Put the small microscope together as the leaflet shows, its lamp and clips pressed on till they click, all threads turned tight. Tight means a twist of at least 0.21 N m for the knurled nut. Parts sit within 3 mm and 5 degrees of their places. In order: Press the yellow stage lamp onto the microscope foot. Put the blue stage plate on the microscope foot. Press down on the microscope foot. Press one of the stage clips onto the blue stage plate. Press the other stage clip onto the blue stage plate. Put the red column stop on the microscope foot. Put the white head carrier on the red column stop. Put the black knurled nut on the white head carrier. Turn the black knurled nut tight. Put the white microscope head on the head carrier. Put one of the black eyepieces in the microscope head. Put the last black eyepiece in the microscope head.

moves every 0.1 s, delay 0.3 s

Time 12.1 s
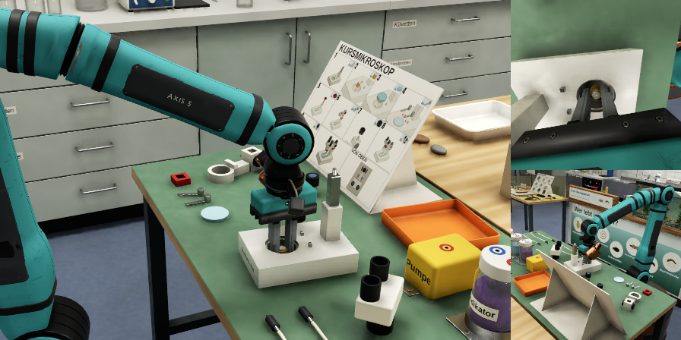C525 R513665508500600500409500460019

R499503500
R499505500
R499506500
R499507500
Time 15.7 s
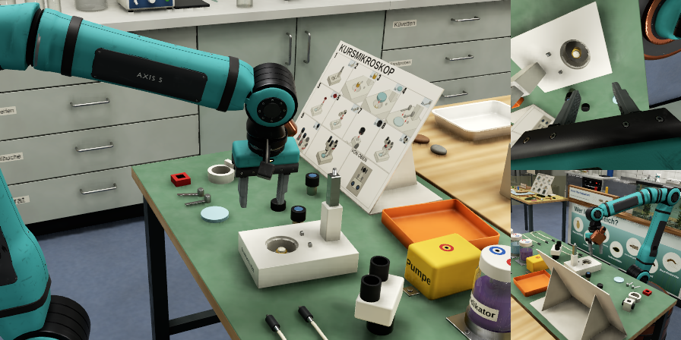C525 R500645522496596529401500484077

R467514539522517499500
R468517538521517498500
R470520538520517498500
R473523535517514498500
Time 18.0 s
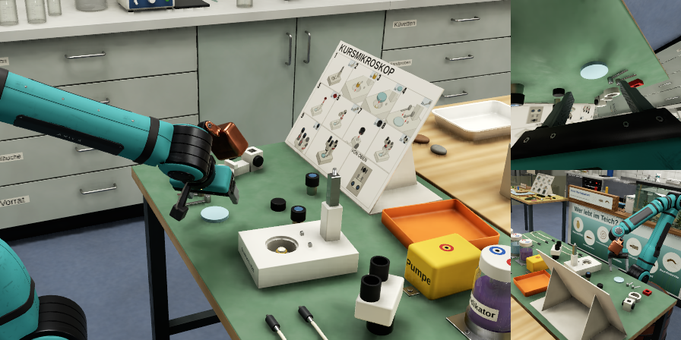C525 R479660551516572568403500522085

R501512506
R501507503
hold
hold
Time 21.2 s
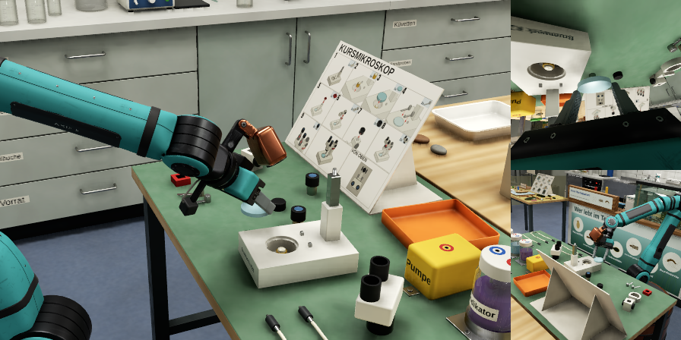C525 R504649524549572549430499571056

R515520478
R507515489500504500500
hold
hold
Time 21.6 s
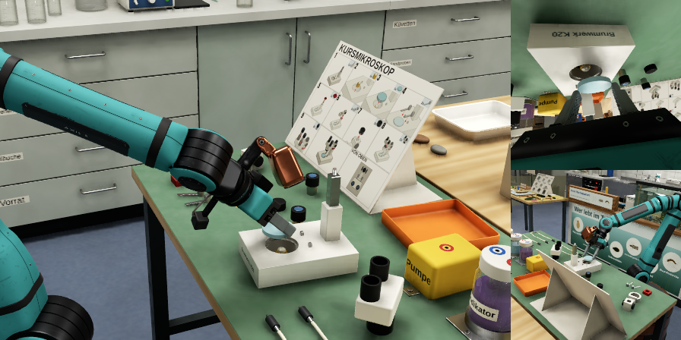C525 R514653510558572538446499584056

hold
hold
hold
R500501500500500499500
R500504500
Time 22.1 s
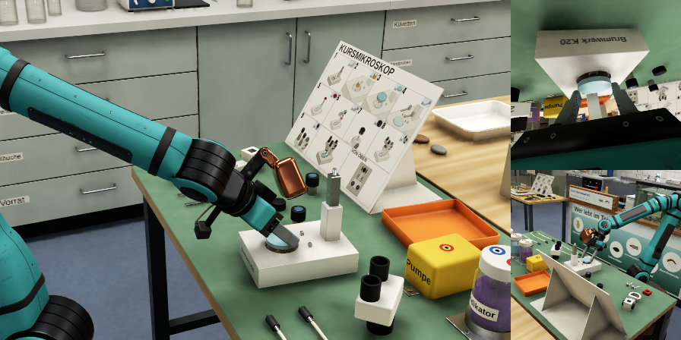C525 R514656509559572537448499585056

R500506500
R499506500
R499506500
R499506500
hold
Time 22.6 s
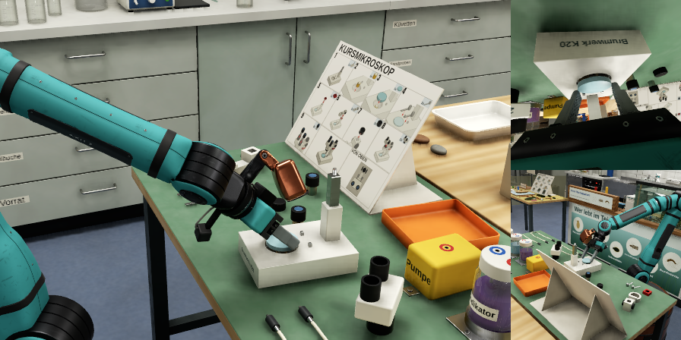C525 R514657509559571537448500585056

hold
R500499499
hold
hold
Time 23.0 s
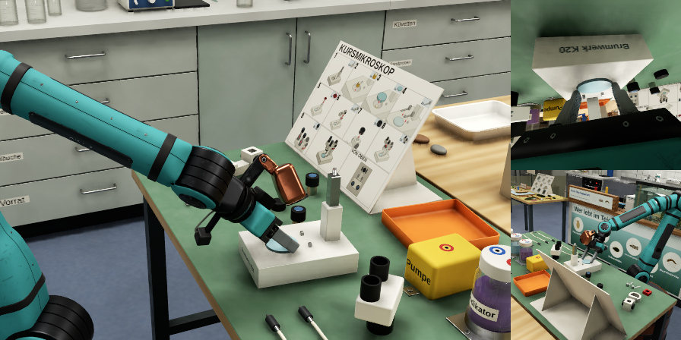C525 R514659510560571537448500585056

hold
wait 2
R499499500500500500512
hold
hold
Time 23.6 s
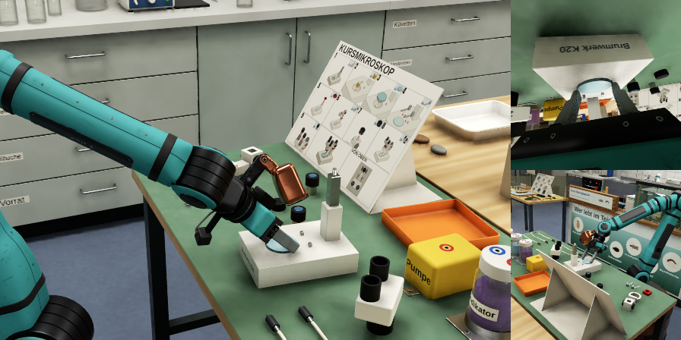C525 R514659509559571537448500585056

hold
R498498499
R493493499
R486488500500501499500
R478486511501504499500
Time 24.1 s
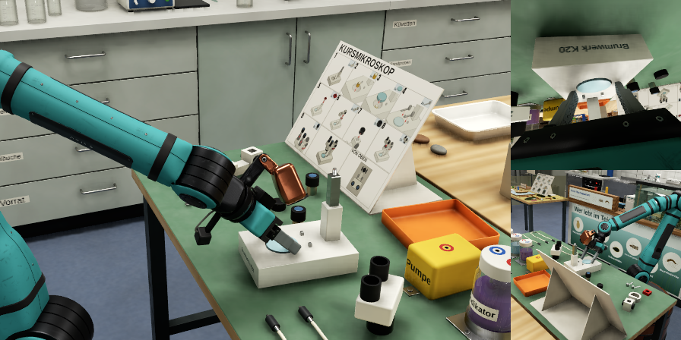C525 R514659510559572537448500585068

R471487523501508499500
R470490531500511500500
R473492532500512500500
R477495529500512500500
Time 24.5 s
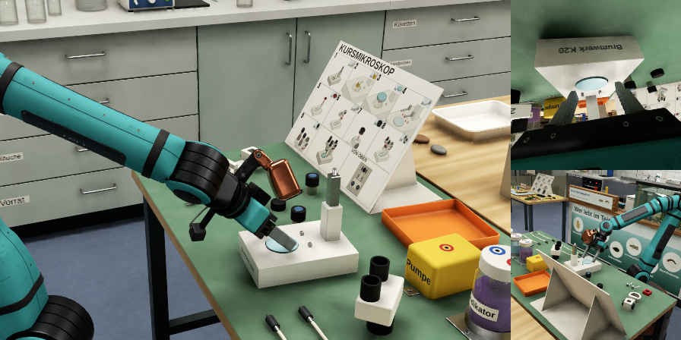C525 R510656511561571536449500586068

R480496528501511500472
R481496528501511499500
R482497528501511499500
R482497528501511499500
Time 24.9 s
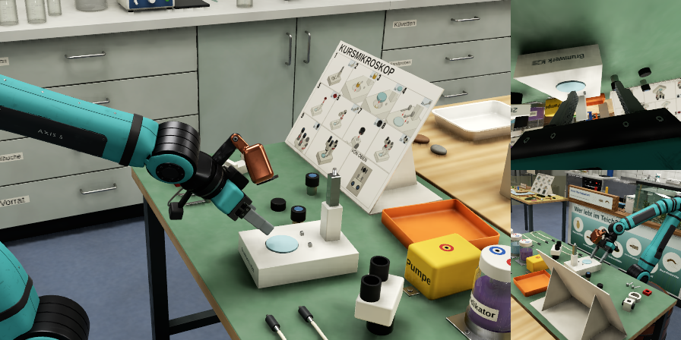C525 R502654521564571527461500592068

R482498528501512500500
R482498528501512500500
R482498529500512500500
R482498529500512499500
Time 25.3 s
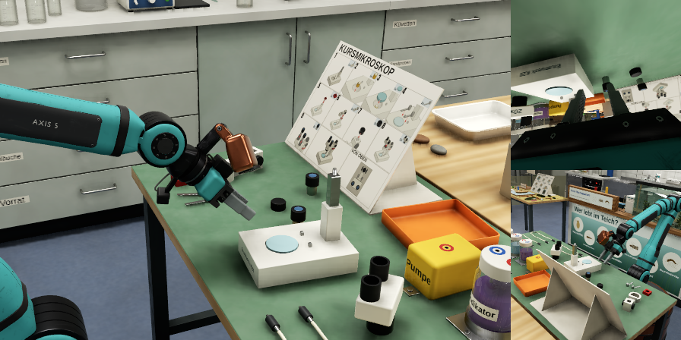C525 R496653530568571520472500596040

R481498530500512499500
R480499532501513499500
R479499534501514500500
R477500536501515500500
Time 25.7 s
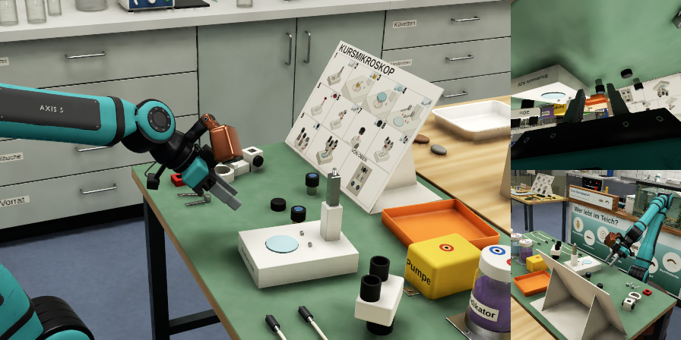C525 R490653539570571510485500599040

R475501540500516500500
R472501544500518500500
R469502549500520500500
R467504553500521500500
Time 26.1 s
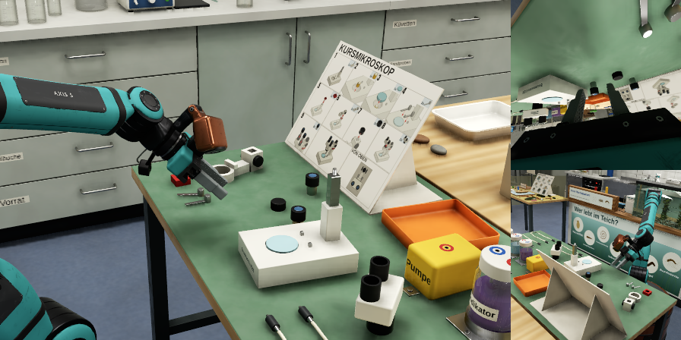C525 R483652549572570500500500600040

R467506554500520501500
R470509552499517501500
R476512542499512501500
R487514527
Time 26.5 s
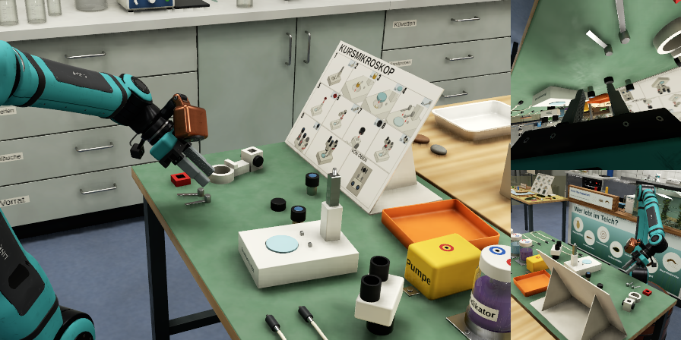C525 R475653562571569488518499598040

R495513513
R499509504
hold
hold
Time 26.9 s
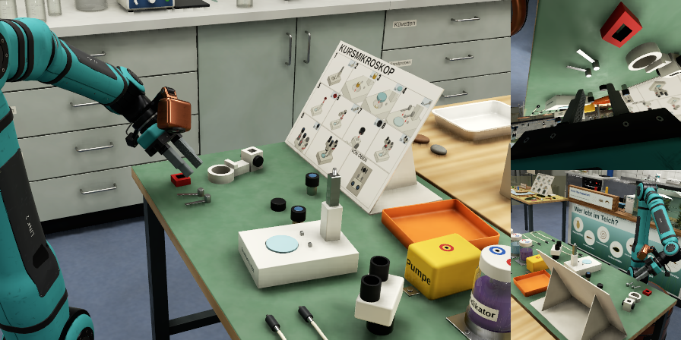C525 R467657577569569476533500594040

hold
hold
R505511498500501500500
R510521497
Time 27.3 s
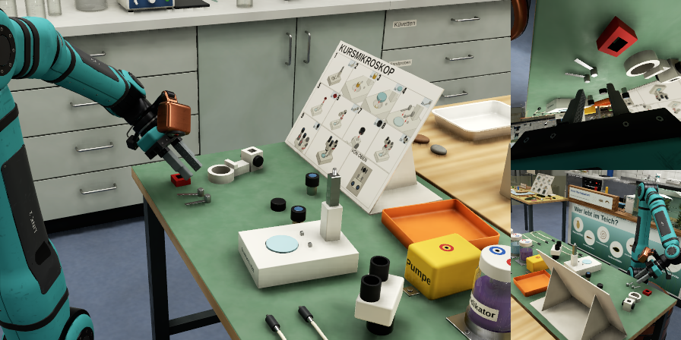C525 R467658578568569476533500594040

R512527497
R511525496
R508518497
R506513497501500500500
hold
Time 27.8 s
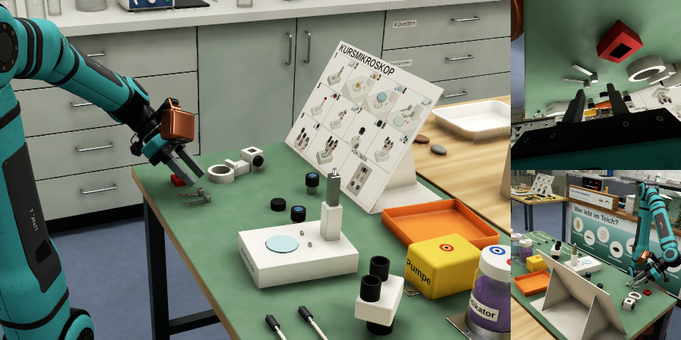C525 R470665578568569475534500594040

hold
hold
R500499499500500500460
hold
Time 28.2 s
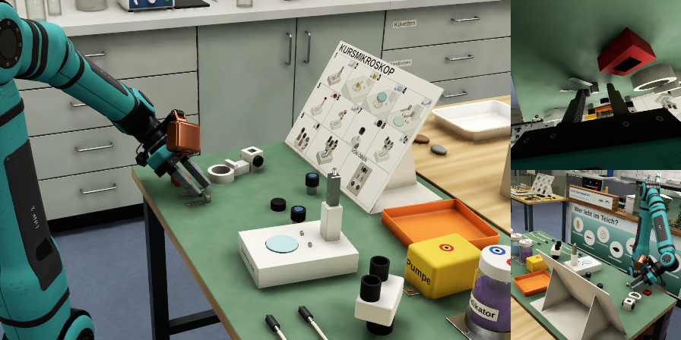C525 R472669577568569475534500594040

hold
hold
hold
hold
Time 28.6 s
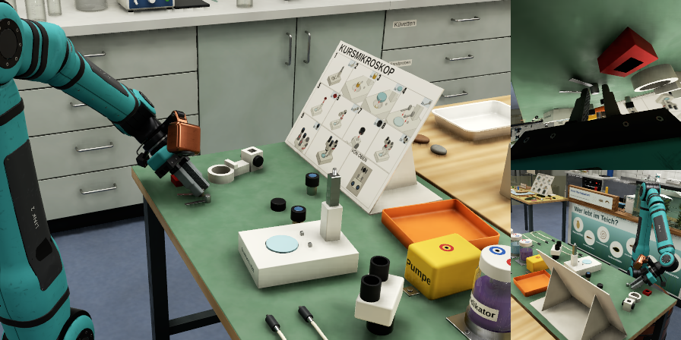C525 R472669577568570475534500594014

R503487495
R508474489
R519466477500498500500
R530465465500497500500
R539470455500495500500
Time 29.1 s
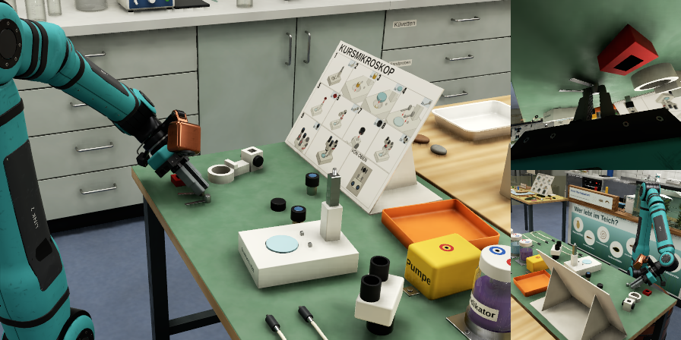C525 R473666576567570475534500594014

R543475449500495500500
R545480446500495499500
R546483445500495499500
R546486445500495499500
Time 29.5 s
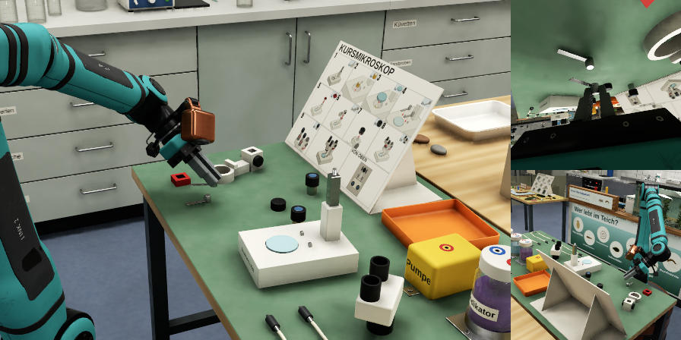C525 R483657564568571479530500595014

R547488445500494499500
R546490445499494499500
R545492446499495499500
R545493447499495499500
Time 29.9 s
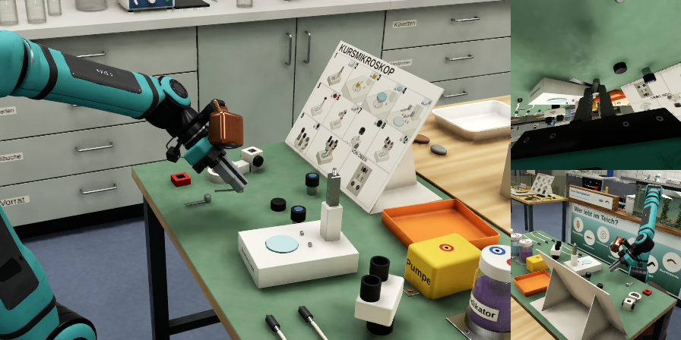C525 R498652547568571483525500597014

R545495447500495499500
R543499449500496499500
R540503451500497499500
R531508462499498499500
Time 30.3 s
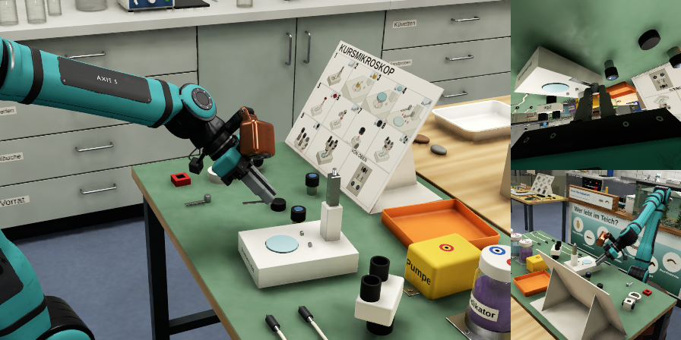C525 R512650531569571487519500598014

R521511474
R510510487
R504507494500500500500
hold
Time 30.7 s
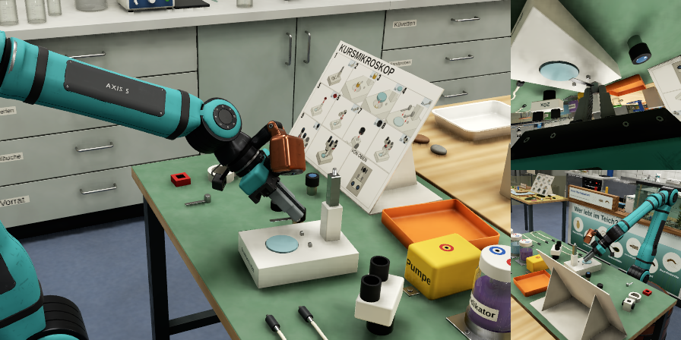C525 R523652518570571489516500599014

hold
hold
hold
hold
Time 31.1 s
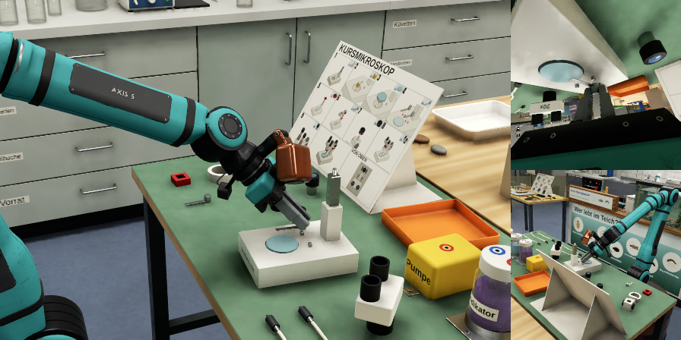C525 R524654517570571489516500599014

R499502500501499499500
R499504500501499498500
R499506499
R499507499
R500507499
R500507499
